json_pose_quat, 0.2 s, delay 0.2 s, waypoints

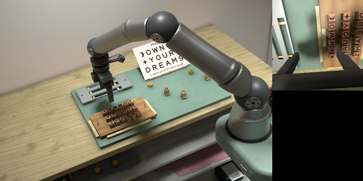R 427 -439 110, 0 0 -100, 0 100 0, 93. Base. Camera 726 836 1107, -25 -75 -61, -91 40 -12
{"arm": {"position": [0.427, -0.439, 0.110], "rotation": [0.001, 0.002, -1.000, -0.001], "gripper": 0.093}, "base": [0.000, 0.000, 0.000]}

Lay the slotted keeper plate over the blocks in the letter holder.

{"arm": {"position": [0.400, -0.532, 0.077], "rotation": [0.001, 0.002, -1.000, 0.002]}}
